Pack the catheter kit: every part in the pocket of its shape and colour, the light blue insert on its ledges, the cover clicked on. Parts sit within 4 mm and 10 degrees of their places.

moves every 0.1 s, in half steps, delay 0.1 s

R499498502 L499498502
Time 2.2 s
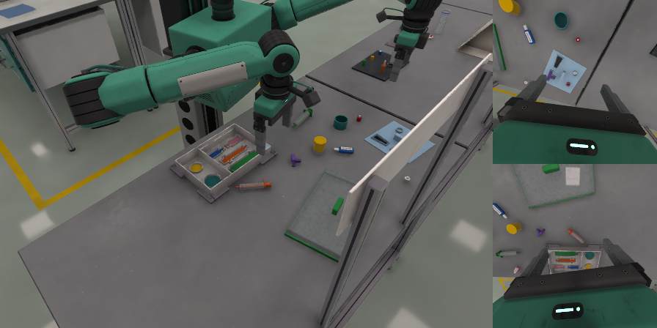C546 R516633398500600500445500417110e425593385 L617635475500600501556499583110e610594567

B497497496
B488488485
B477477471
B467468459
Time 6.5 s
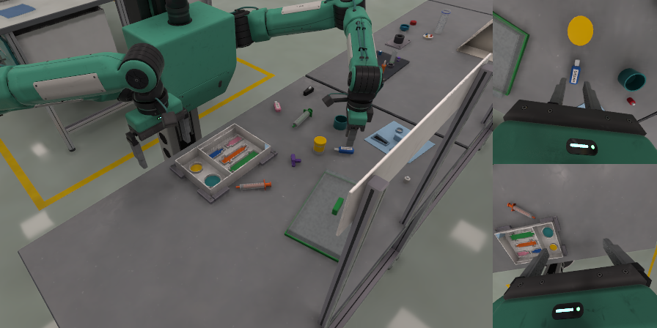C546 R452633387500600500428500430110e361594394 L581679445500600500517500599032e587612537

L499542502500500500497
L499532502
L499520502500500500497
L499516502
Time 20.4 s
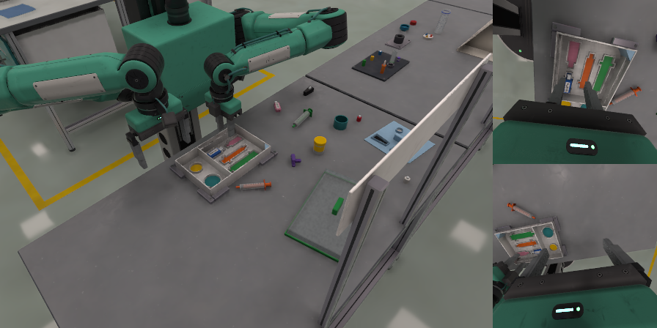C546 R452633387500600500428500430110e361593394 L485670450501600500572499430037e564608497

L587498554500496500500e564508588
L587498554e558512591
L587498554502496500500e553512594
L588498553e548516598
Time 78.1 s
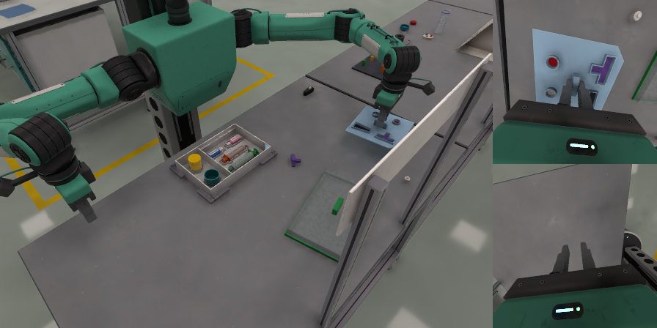C546 R412647353500600500429500571023e339625398 L600669453501600501444501417012e591628544

L396498494500464502500
L395498492500462502500
L395498492500462500500
L395498492500464500500e494492473
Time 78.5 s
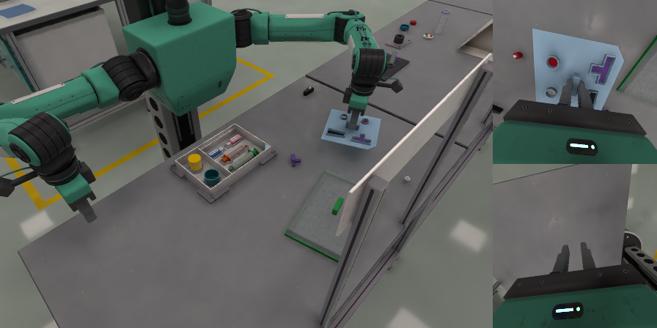C546 R412646353500600500429500571023e339625398 L580669451501600501466501406012e591628543

L393498492499464502500
L393498492499462502500
L396498494500462502500
L397498491500462500500
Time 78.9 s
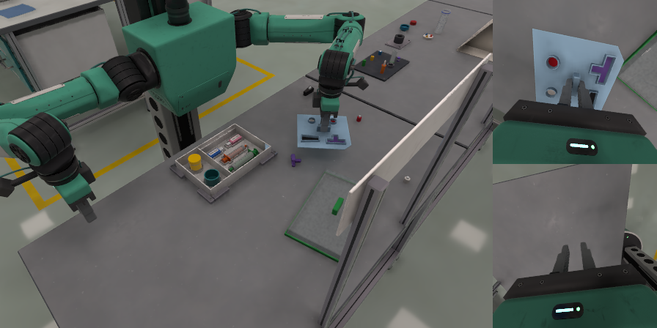C546 R412646353500600500429500571023e339625398 L557669449500600500493500400012e589627536

L397498491500462500500
L396498494500464500500e478488443
L396498494500464502500e473486438
L395498492500462502500e471488437
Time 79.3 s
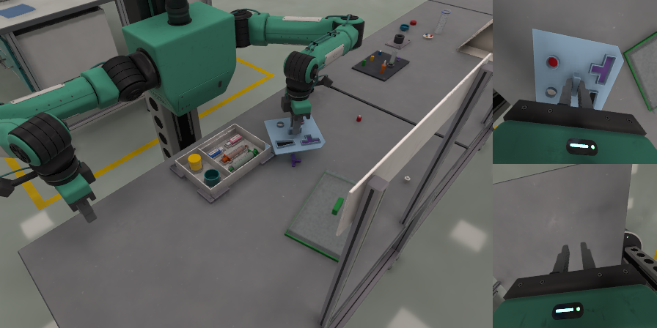C546 R412646353500600500429500571023e339625398 L531669446501600500525500403012e584624522

L395498492500462500500
L397498491500462500500
L396502494498464500500
L398504493498464500500
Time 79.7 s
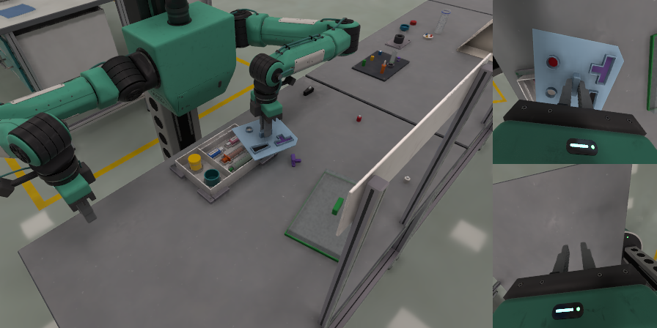C546 R412647353500600500429500571023e339625398 L508669444501600500551500414012e575622507

L408506495500466500500
L419510494500470502500
L442512497500478502500
L465512500500486500500
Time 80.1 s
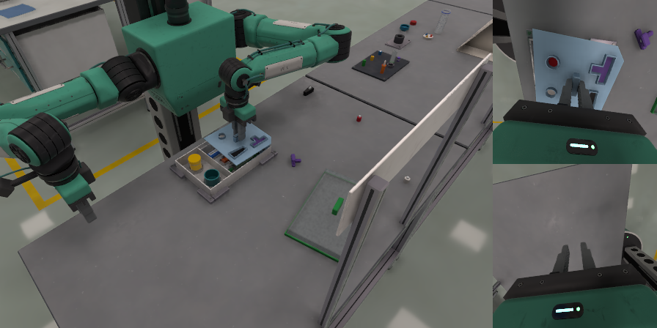C546 R412647353500600500429500571023e339625398 L492671442501600500567500426012e568621497

L484512502e489498488
L494514501
L499510502
L500506502
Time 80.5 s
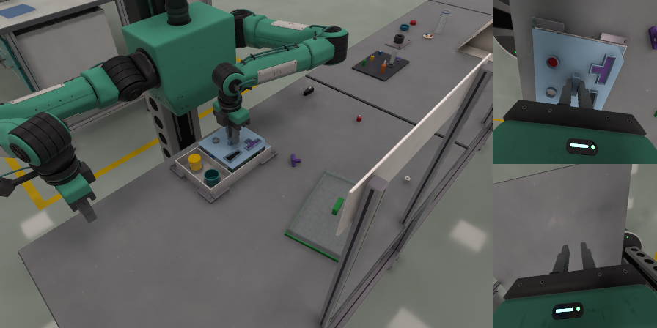C546 R412646353500600500429500571023e339624398 L488674442501600500570500429012e565621494

L500502502
hold
hold
L500500502492500500500
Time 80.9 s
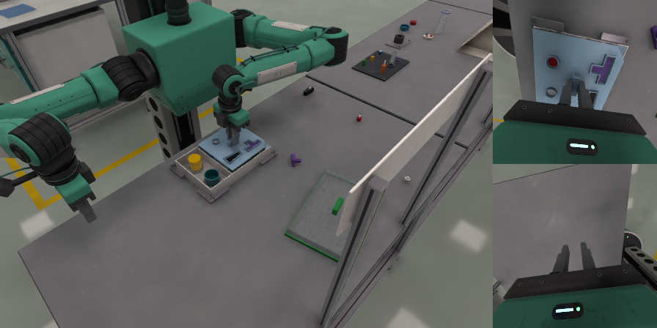C546 R412646353500600500429500571023e339625398 L488675442501600500570500429012e565622494

L500502500488500501500
L500504500492500500500
L500506502
L499504506
